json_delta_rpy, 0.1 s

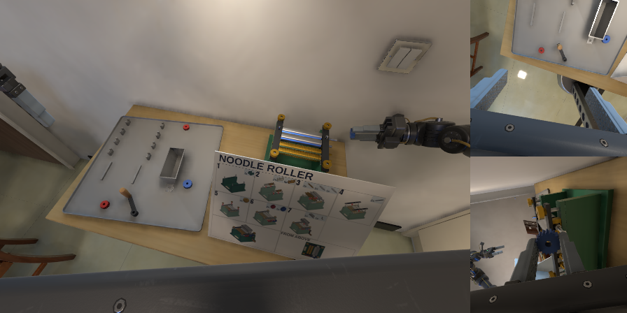R 539 -434 155, 30 91 -28, 0 -30 -96, 30. L 421 400 395, 0 0 -100, -17 -98 0, 110. Base. Head -3 56. Camera 121 -4 669, 56 -3 -83, -5 -100 0

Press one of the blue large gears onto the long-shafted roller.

{"right": {"position": {"x": -0.1, "y": 0.0, "z": -10.5}, "rotation": {"roll": 4.5, "pitch": -0.1, "yaw": -0.1}, "grip": 0.00}}
